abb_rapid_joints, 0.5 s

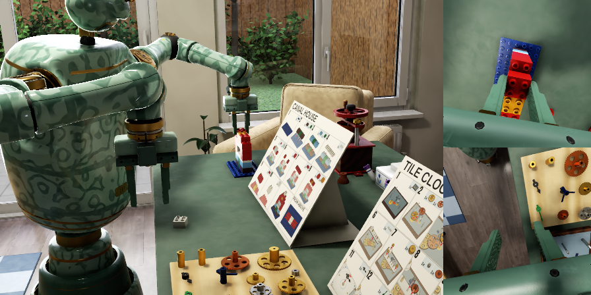R joints 109 70 -89 121 -123 118 72, 421 -319 210, -2 0 -100, 86 50 -1, 48. L joints 63 105 -65 118 118 -90 -19, 331 506 131, -1 1 -100, 88 48 0, 30. Torso joints 254. Base. Camera 870 -1111 560, -34 90 -27, 94 34 -4
T_ROB_R: MoveAbsJ [108.8,70.1,-89.5,121.4,-122.9,117.7,71.7], vmax, fine, tool0;
T_ROB_R: g_MoveTo 48.4;
T_ROB_L: MoveAbsJ [63.0,104.6,-65.3,118.3,118.0,-89.6,-19.3], vmax, fine, tool0;
T_ROB_L: g_MoveTo 30.4;
Set_torso [254.3];
Set_base [0.0,0.0,0.0];

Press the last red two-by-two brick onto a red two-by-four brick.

T_ROB_R: MoveAbsJ [108.8,69.9,-89.5,121.3,-123.0,117.8,71.8], vmax, fine, tool0;
T_ROB_L: MoveAbsJ [62.4,103.9,-66.8,117.5,116.4,-87.3,-20.8], vmax, fine, tool0;
T_ROB_L: g_MoveTo 0.0;
